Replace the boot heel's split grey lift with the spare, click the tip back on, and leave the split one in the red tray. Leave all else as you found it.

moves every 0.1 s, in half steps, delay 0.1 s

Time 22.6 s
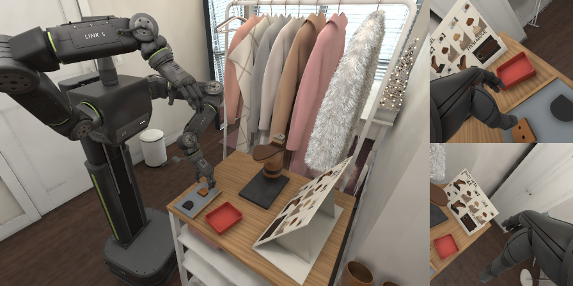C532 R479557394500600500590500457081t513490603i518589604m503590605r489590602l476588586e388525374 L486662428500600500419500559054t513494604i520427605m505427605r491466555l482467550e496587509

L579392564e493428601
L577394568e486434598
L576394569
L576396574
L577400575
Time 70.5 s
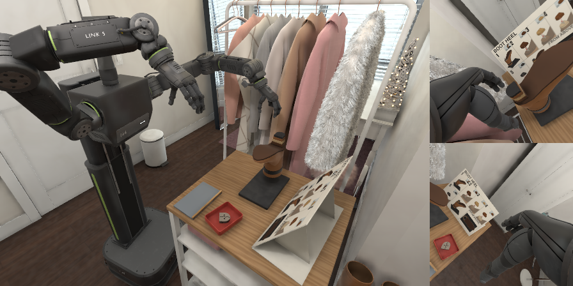C532 R479557394500600500590500457081t513490603i518589604m503590605r489590602l476588586e388525374 L556601478500600500419500559060t512497605i520424606m505425606r492467555l482467550e487563547

done
